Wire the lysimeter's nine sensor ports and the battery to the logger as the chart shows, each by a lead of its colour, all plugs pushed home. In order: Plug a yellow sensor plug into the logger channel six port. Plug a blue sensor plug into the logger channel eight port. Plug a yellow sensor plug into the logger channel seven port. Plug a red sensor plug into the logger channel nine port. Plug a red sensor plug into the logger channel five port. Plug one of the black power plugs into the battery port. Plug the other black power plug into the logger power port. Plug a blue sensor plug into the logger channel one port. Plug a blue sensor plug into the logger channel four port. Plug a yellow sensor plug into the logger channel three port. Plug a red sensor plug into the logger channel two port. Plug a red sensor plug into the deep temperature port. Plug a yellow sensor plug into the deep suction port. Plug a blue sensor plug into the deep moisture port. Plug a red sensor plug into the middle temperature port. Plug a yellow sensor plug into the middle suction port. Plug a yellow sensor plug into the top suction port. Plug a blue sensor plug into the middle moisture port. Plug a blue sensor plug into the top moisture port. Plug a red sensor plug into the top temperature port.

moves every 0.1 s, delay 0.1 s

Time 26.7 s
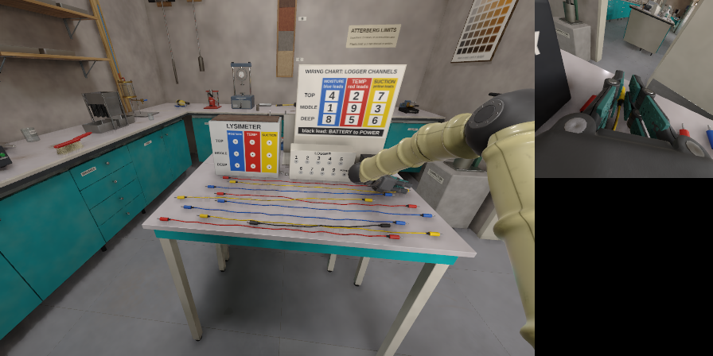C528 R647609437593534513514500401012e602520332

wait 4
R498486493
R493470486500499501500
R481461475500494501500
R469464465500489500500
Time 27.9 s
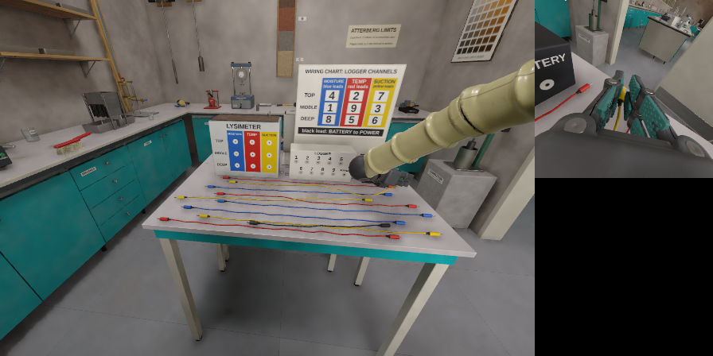C528 R629590420588534534536500407012e603494311

R436502506499477500500e488487491
R435506513499475500500e491494498
R437508516499474501500e495497500
R436508516500474501500e497500502
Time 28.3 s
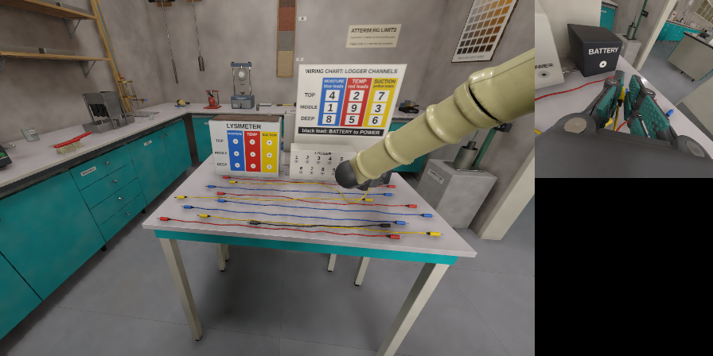C528 R603589420571535561566499425012e599487305

R435508516500474501500e499503504
R434508516499474501500e500505506
R435508515499476501500e499507509
R436509515500478501500e497510513
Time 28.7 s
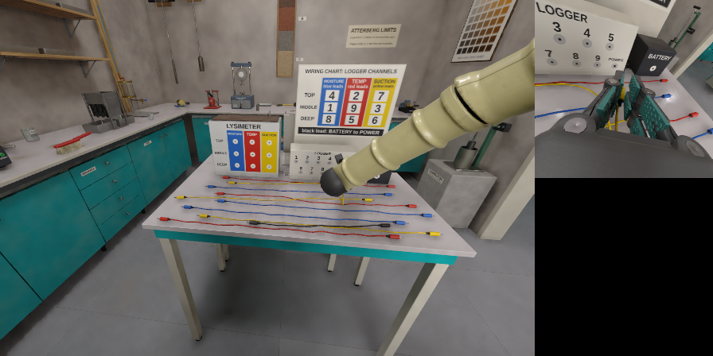C528 R575592427543536583589499454012e597488307

R437511517500479501500e494513517
R440513519500482501500
R449515519500488500500
R461516518500494500500
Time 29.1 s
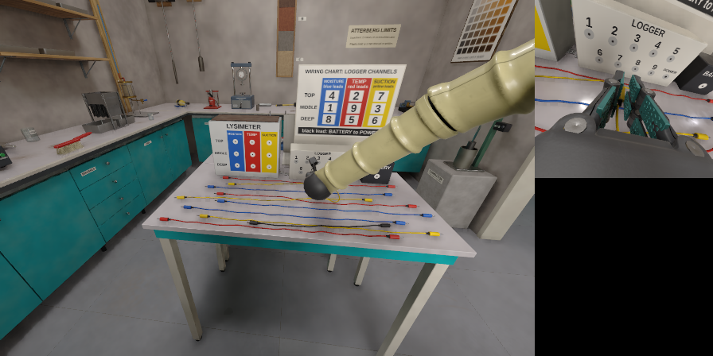C528 R548596434518536591598500481012e593493314

R479512516500497501500
R495509512e495509510
R502505506e498504504
R500501503e499502502
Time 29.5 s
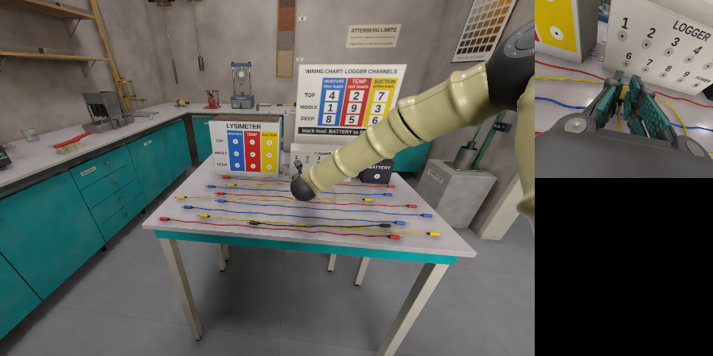C528 R538602441512537592599500487012e588498321

hold
hold
hold
hold
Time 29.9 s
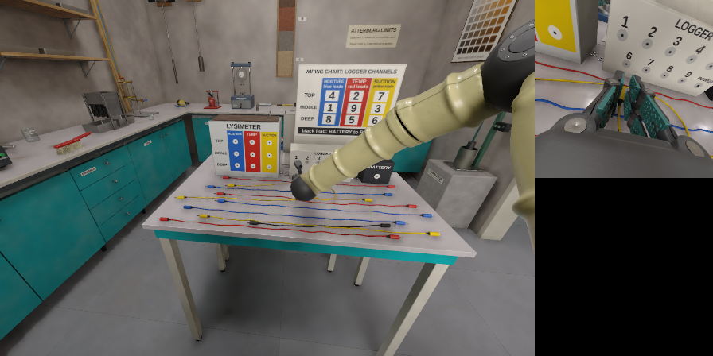C528 R538602441512537592599500487012e588499322

R500500500
hold
hold
hold
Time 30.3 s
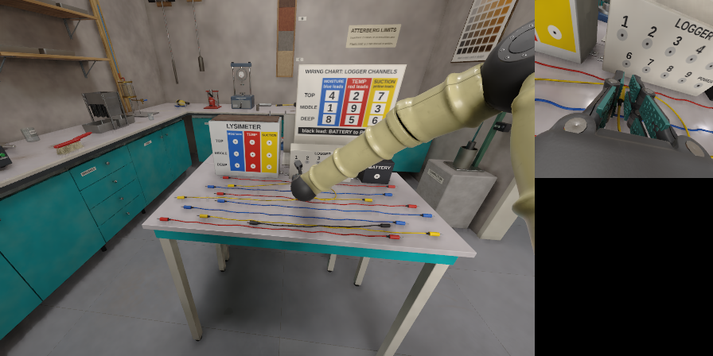C528 R538602441512537592599500487012e588499322

hold
hold
hold
hold
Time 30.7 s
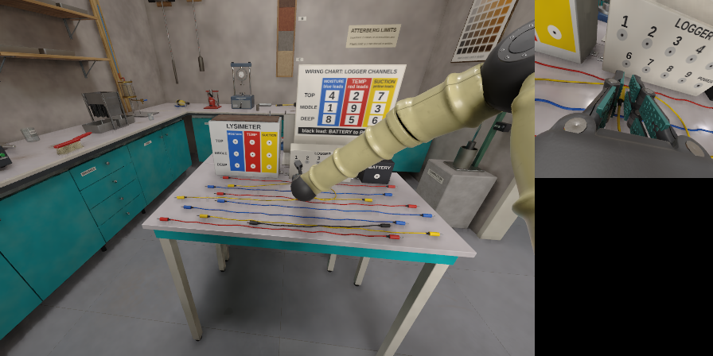C528 R538602441512537592599500487012e588499322

hold
hold
R501498510
R503495521
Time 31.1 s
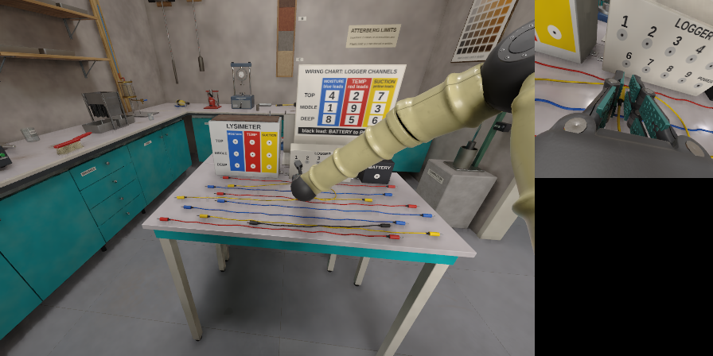C528 R538602441512537592599500487012e588499322

R503496526
R503497524
R502497519
R501498513e495503504
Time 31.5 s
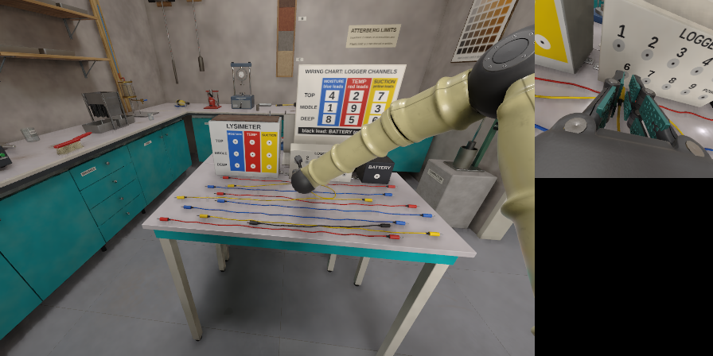C528 R539601451512537592599500487012e587502325

R501499509
R500500506
R501500505
R501500504
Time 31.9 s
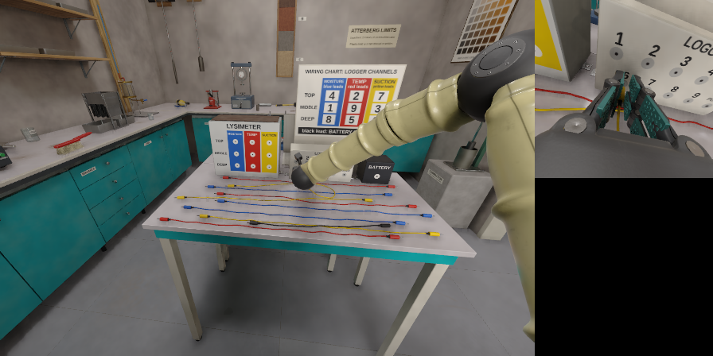C528 R540600456512537592599500487012e585503326

R500500503
R500500502501500499500
hold
hold
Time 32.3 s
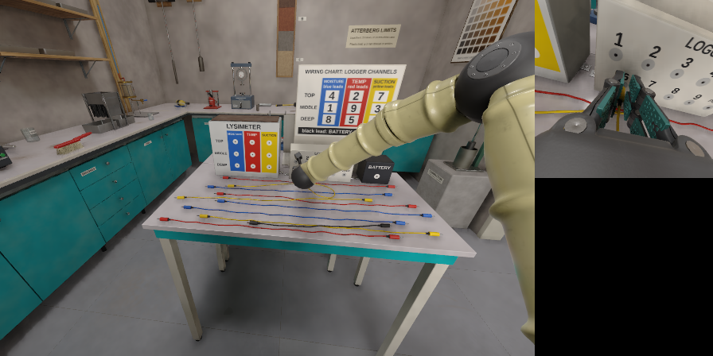C528 R540600457512537592599500487012e585503327

hold
R501499506
R501500510501500500500
R502500512502500500500
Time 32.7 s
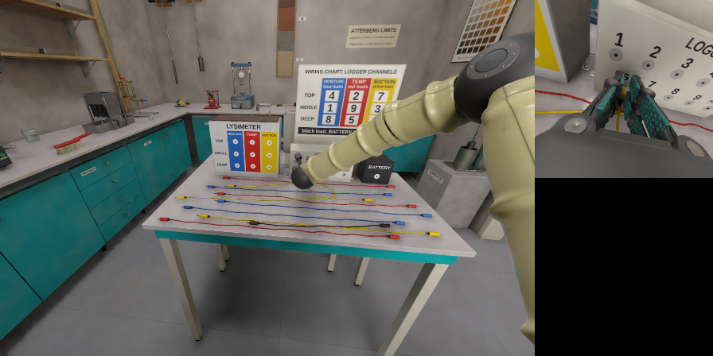C528 R540600458512536592599500487012e585504327

R502500514
R502500512502500500500
R502500508
R501499504502500500500
